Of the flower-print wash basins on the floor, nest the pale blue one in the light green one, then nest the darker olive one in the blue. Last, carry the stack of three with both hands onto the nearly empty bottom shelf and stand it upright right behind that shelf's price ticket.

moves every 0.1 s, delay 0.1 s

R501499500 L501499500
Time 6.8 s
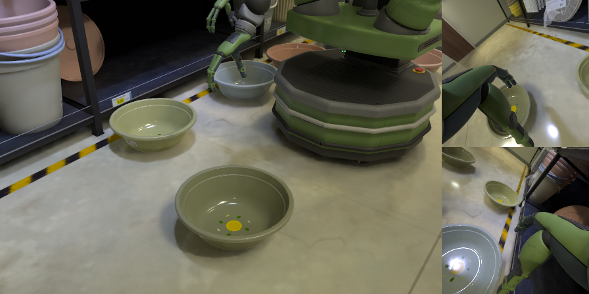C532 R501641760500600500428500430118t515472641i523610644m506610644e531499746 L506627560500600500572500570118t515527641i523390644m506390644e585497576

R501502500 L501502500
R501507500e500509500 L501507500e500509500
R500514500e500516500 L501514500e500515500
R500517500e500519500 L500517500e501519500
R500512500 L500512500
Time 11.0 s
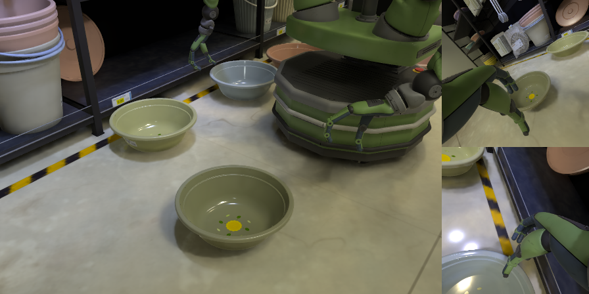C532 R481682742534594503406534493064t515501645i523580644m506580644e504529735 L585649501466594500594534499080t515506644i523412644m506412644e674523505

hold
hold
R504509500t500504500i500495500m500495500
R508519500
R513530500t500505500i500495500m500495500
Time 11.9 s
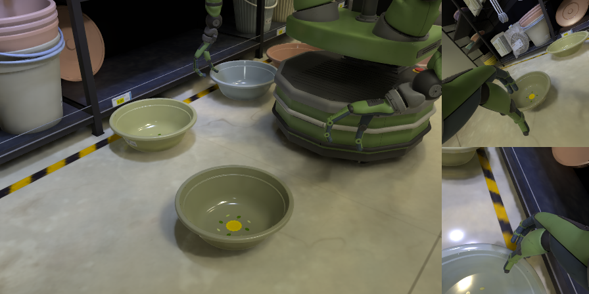C532 R486693743534594503406534493047t515510646i523572644m506572644e500538735 L585648501466594500594534499080t515506644i523412644m506412644e674523505

R516520501t500505500i500495500m500495500
R513513501t500505500i500495500m500495500
R508507500t500499500i500495500m500495500
Rt500498500i500495500m500495500
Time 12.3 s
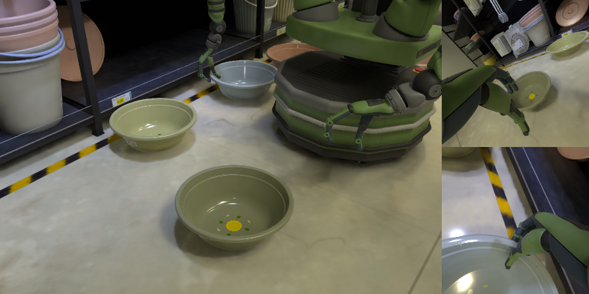C532 R490699743534594502406534493034t515517647i523566644m506565644e499544735 L585648501466594500594534499080t515506644i523412644m506412644e674523505

Ri500495500m500495500
Ri500495500m500495500
Ri500495500m500495500
Ri500495500m500495500
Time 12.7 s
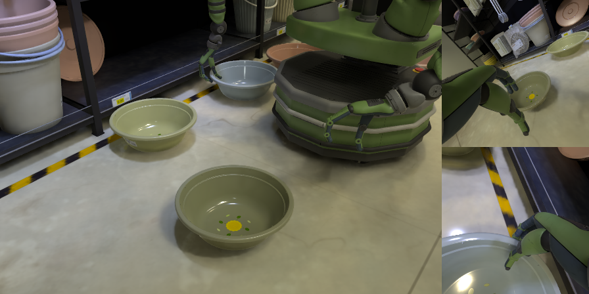C532 R491700743534594502406534493030t515514646i523559644m506559644e499545735 L585648501466594500594534499080t515506644i523412644m506412644e674523505

Ri500495500m500495500
Ri500495500m500495500
Ri500495500m500495500
Ri500495500m500495500
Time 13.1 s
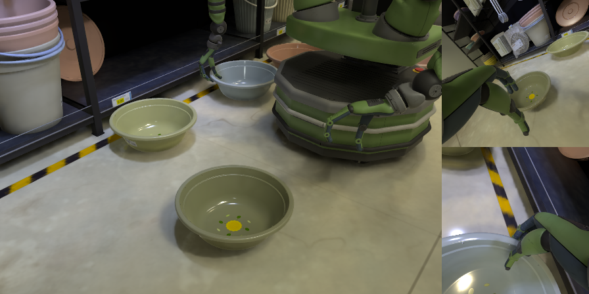C532 R491700743534594502406534493024t515514646i523553644m506553644e499545735 L585648501466594500594534499080t515506644i523412644m506412644e674523505

Ri500494500m500495500
Ri500494500m500495500
Rt500501500i500499499m500500499
Rt500511501i499495497m500498498
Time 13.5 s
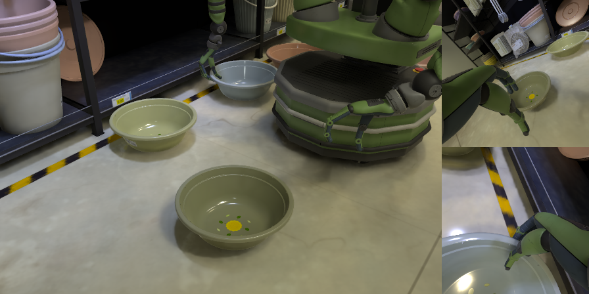C532 R491700743534594502406534493017t515514646i523546644m506547644e499545735 L585648501466594500594534499080t515506644i523412644m506412644e674523505

Rt501525500i497489493m500494496
Rt502537498i495482490m500490495
R500497500t502535496i495481489m499490494
R499487500500501500500t502534495i493478488m499486494
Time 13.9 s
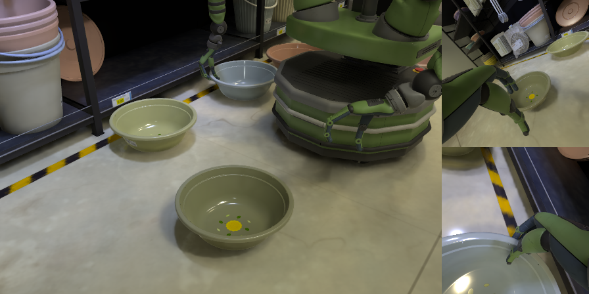C532 R491700743534594502406534493003t515527648i526544642m507546642e499545735 L585648501466594500594534499080t515506644i523412644m506412644e674523505

R497474501500502499500i491479489m499485493
R493457501500504499500t506529496i493478489m499484493
R489444501500506499500m497484492
R481435499500508499500
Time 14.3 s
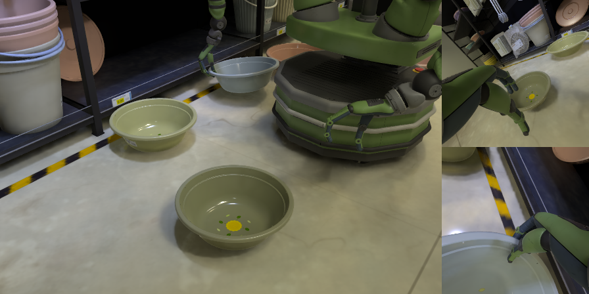C532 R490693743533594502406533496000t513530648i524544642m506545643e500540735 L585648501466594500594534499080t515506644i523412644m506412644e674523505

R473434496500509499500t505531495
R462439491500511499500
R453447488500513499500
R445457484499515499500
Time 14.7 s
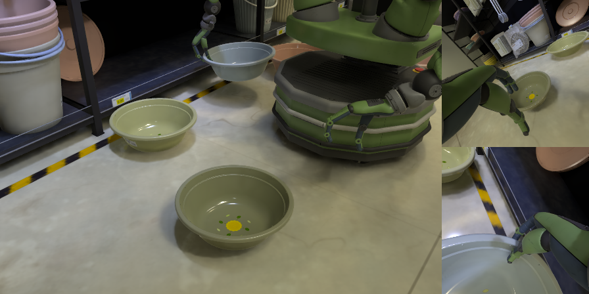C532 R481674742533594499406533505000t513528648i523542642m501543643e506523733 L585648501466594500594534499080t515506644i523412644m506412644e674523505

R442465481499515499500
R447473482499514498500
R456479484500511498500
R471486489500508498500
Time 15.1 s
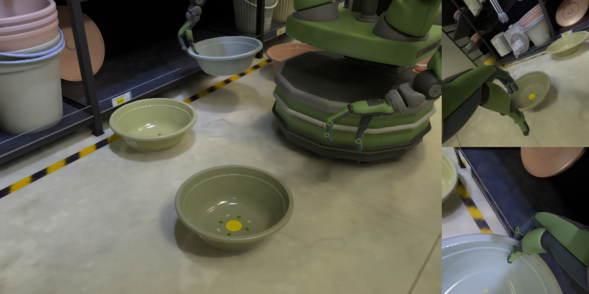C532 R465664736533594493408534518000t513528648i523542642m501543643e507516730 L585648501466594500594534499080t515506644i523412644m506412644e674523505

hold
hold
hold
hold
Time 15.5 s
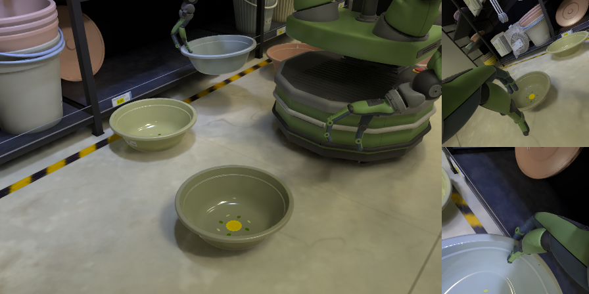C532 R459662734533594491409534523000t513528648i523542642m501543643e505515727 L585648501466594500594534499080t515506644i523412644m506412644e674523505

hold
R494498494500504499500
R487498488500508499500
R477498478500514500500
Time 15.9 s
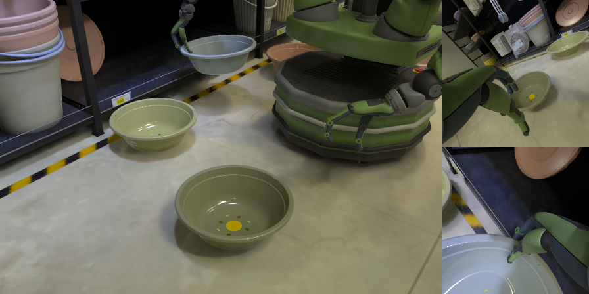C532 R459662733533594491409534525000t513528648i523542642m501543643e505515726 L585648501466594500594534499080t515506644i523412644m506412644e674523505

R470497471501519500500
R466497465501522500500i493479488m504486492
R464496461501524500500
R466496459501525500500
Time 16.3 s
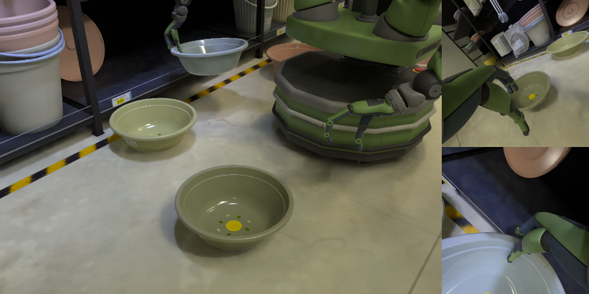C532 R450661725530594485415534541000t513530648i523542643m502543643e499516714 L585648501466594500594534499080t515506644i523412644m506412644e674523505

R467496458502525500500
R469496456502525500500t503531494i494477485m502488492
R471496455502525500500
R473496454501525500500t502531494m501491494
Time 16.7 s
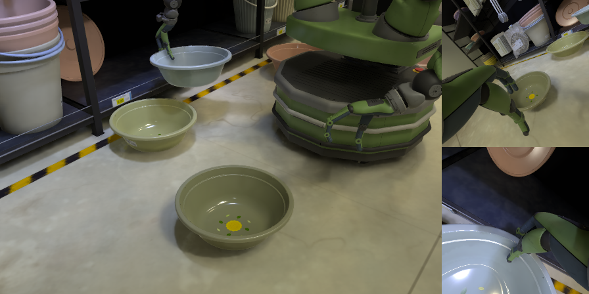C532 R440661712525595480429532562000t515529648i522543643m507541642e493518695 L585648501466594500594534499080t515506644i523412644m506412644e674523505

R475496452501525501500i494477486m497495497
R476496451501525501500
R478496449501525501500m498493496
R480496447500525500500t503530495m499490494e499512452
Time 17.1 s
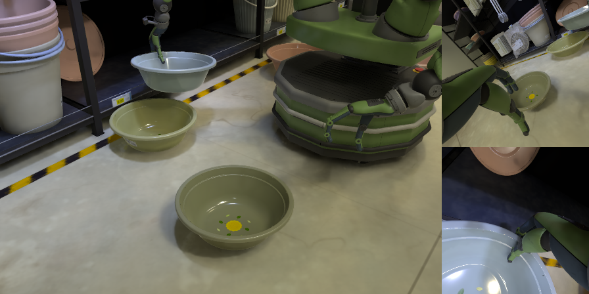C532 R432660697518595476447530579000t514530647i523544644m506544644e490521678 L585648501466594500594534499080t515506644i523412644m506412644e674523505

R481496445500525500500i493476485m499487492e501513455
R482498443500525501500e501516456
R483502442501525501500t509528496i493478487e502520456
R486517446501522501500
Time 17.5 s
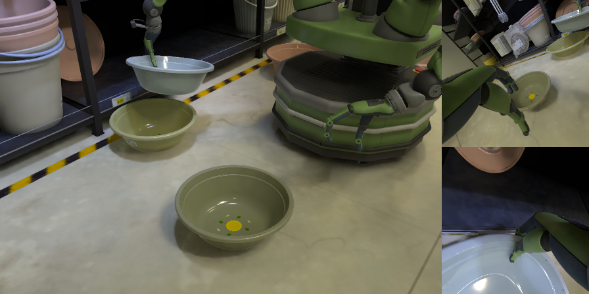C532 R426660681510596473469529590000t510532647i522542643m509546645e490525663 L585649501466594500594534499080t515506644i523412644m506412644e674523505

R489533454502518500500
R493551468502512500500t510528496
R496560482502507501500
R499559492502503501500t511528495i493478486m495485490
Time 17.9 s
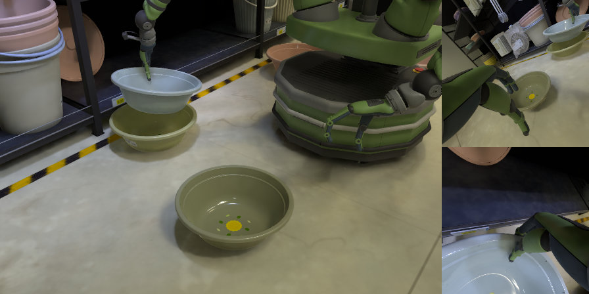C532 R422669667505596474486526595000t512532648i523542643m510546645e490536650 L585649501466594500594534499080t515506644i523412644m506412644e674523505

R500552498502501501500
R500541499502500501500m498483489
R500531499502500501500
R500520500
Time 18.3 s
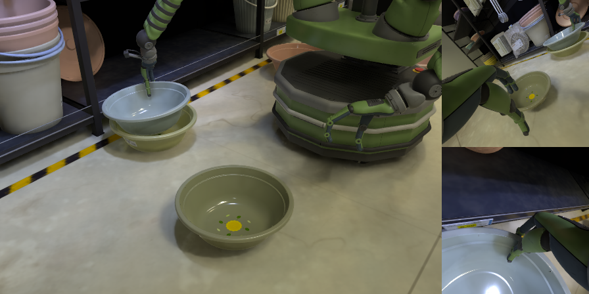C532 R422685666503597477488523597000t516530648i522544644m502542642e488552646 L585648501466594500594534499080t515506644i523412644m506412644e674523505

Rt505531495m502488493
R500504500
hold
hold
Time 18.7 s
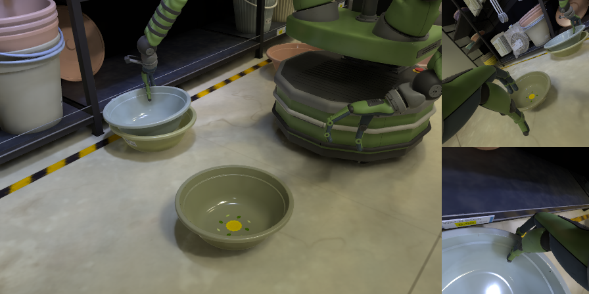C532 R422689666503598478487522597000t515530648i522544644m501542643e488557645 L585648501466594500594534499080t515506644i523412644m506412644e674523505

Rt505530495i493476485m504487491
R500499500500500500500t504523497i495481489m504488492
R500499500501500500500t501508500i498493497m501497498
R500498501502500500500t500499500i499500500m498500500
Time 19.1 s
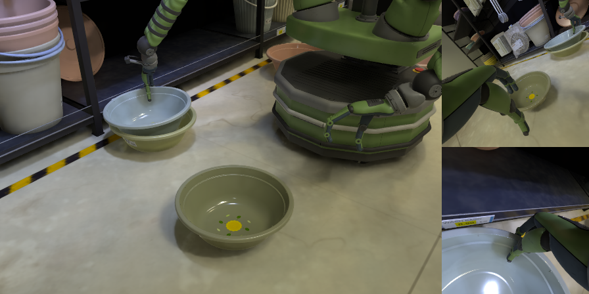C532 R422690666503598479487521597000t516530648i523544644m504543643e488557645 L585649501466594500594534499080t515506644i523412644m506412644e674523505

R500498502503501500500t500499500i500501500m498501500
R500498503505501500500t501499500i500501499m499500499
R500498503506500500500t501500500i499501499m499500499
R500498503507500501500t501495500i500508499m499509499
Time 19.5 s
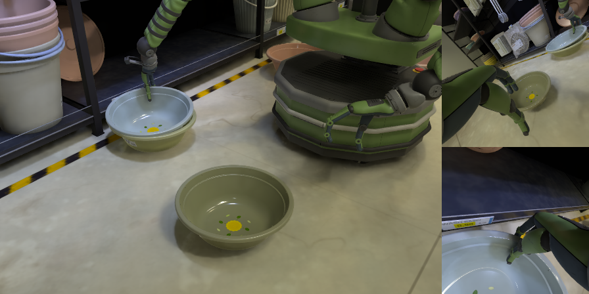C532 R422690667502598483488518598006t515526648i523547644m501546644e489558643 L585648501466594500594534499080t515506644i523412644m506412644e674523505

R500498504507500501500t500486499i500519499m500516500
R500498504506500501500t500480498i500523500m503523500
R500498503506500501500t500480497i501526499m504519500
R499498504505500501500t500482497i500521499m503519499
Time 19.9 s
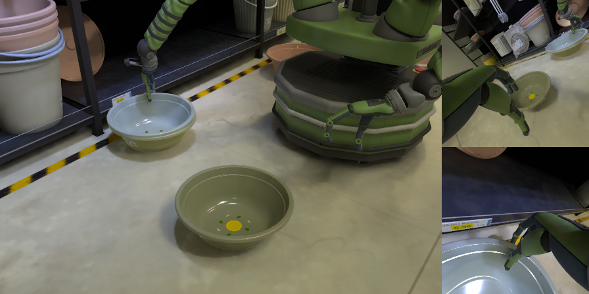C532 R422689669501599489488511599041t515510647i523568643m502566644e490561640 L585649501466594500594534499080t515506644i523412644m506412644e674523505

R500498504t500490498i500510500m504513500
R500499505t500496499i500502501m502507500
R500499505t500501500i500498501
R500497505t500503500
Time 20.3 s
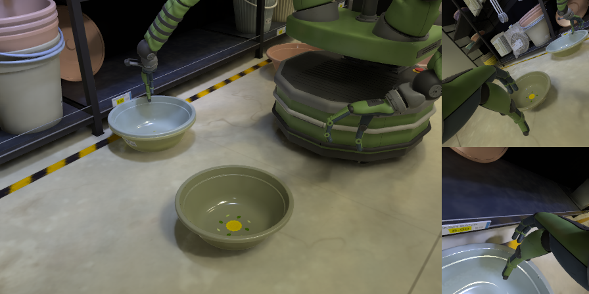C532 R422689670501600493488507599068t515499645i523582644m506581643e491562638 L585649501466594500594534499080t515506644i523412644m506412644e674523505

R500487505
R500473504
R504457497
R509448487499500499500
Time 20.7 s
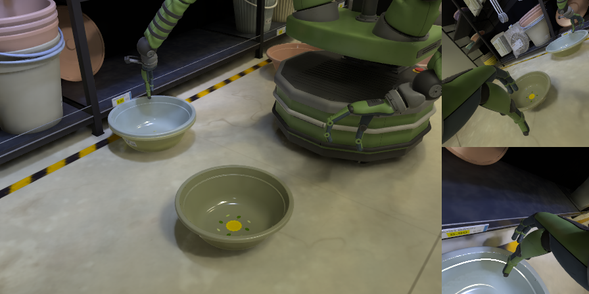C532 R422685671501600493488507599063t515503645i523581644m506581643e491560638 L585649501466594500594534499080t515506644i523412644m506412644e674523505

R519454470498499499500
R528466454497499499500e520458475
R535481442496499499500e523468470
R538490436496498499500e525475468
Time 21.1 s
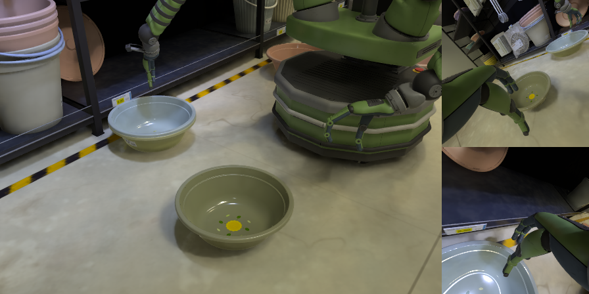C532 R427672663501600491487509599063t515503645i523581644m506581643e495546633 L585649501466594500594534499080t515506644i523412644m506412644e674523505

R538494434496498499500
R539497433496498499500
R539497433496498499500
R539497433496498499500
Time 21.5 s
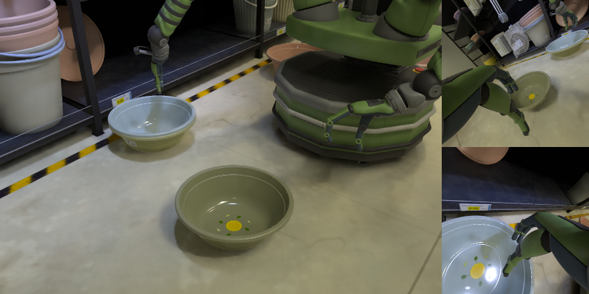C532 R438670643502599487485513598063t515503645i523581644m506581643e503538624 L585649501466594500594534499080t515506644i523412644m506412644e674523505

R539497433496498499500
R539498433495498499500
R539499433
R539501433495498499500
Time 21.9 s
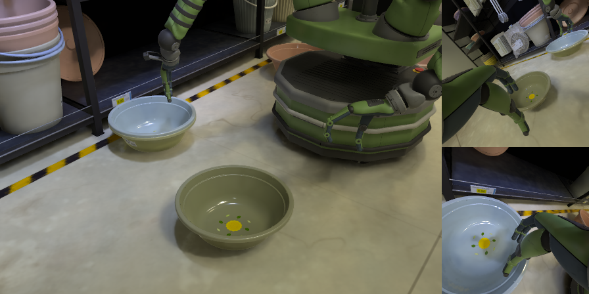C532 R450670623503599483483517597063t515503645i523581644m506581643e512535614 L585649501466594500594534499080t515506644i523412644m506412644e674523505

R539503433
R539505434495498499500e525502478
R539507434495498499500e524505479
R539509434495498499500e523508480 L500499501
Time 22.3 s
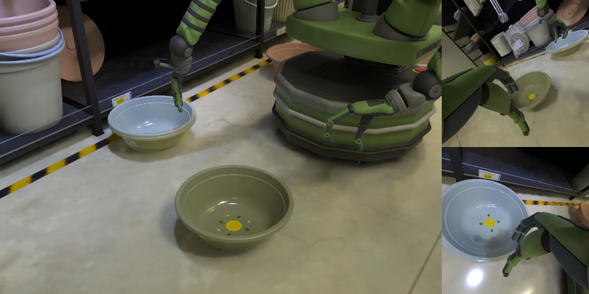C532 R462671603504598479482521596063t515503645i523581644m506581643e521534606 L585649501466594500594534499080t515506644i523412644m506412644e674523505

R538510434496498499500
R538512434496498499500
R538512434496498499500
R539513434495499499500
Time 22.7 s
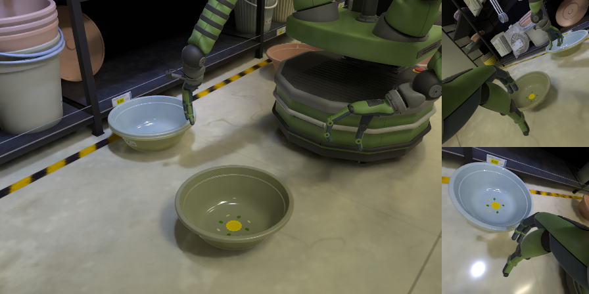C532 R474674583505597475480526595063t515503645i523581644m506581643e528537600 L585649501465594500594535499080t515506644i523412644m506412644e674523505

R538512434495499499500
R539513434495498499500
R538512434496498499500
R537512437496498499500
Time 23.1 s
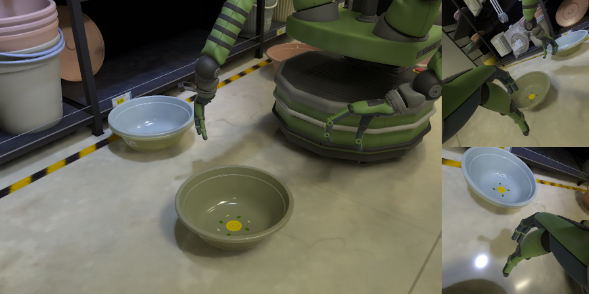C532 R486678563507595471479530593063t515503645i523581644m506581643e536543594 L585649501465594500594535499080t515506644i523412644m506412644e674523505

R533510444496499499500
R527508455
R517505470497499499500
hold
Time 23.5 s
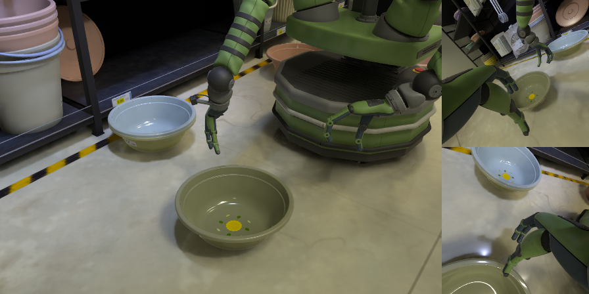C532 R495681546508594468478533592063t515503645i523581644m506581643e542550590 L585649501465594500594535499080t515506644i523412644m506412644e674523505

R504501493
hold
hold
hold
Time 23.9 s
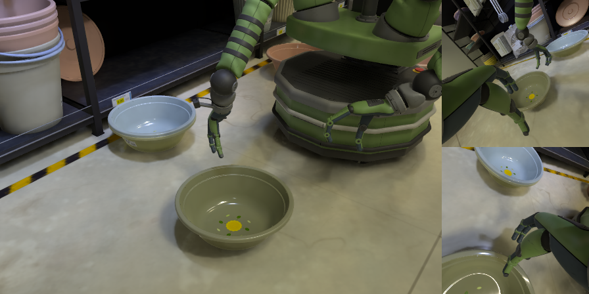C532 R497682543509594467478534591063t515503645i523581644m506581643e543552589 L585649501465594500594535499080t515506644i523412644m506412644e674523505

R501509497500500501500t500503500i500497500m500498500
R502519494t500505500i500495500m500495500
R503531490t500505500i500495500
R504536488t499505500i500495500m500495500
R504535488t499505500i500495500m500496500
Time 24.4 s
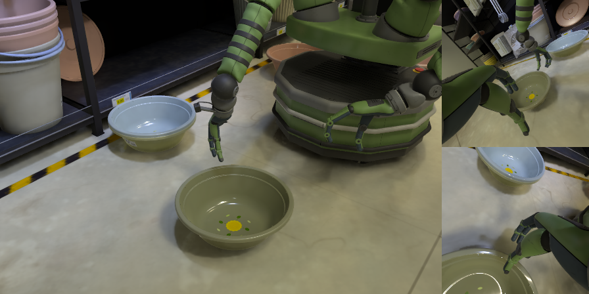C532 R498686542508594467477534591053t516509646i523576644m506577643e544557589 L585649501465594500594535499080t515506644i523412644m506412644e674523505

R504531488t499505500i500495500m500496500
R504525487t500505500i500495500m500496500
R504520485t500505500i500495500m500496500
R503514488t500501500i500495500m500496500
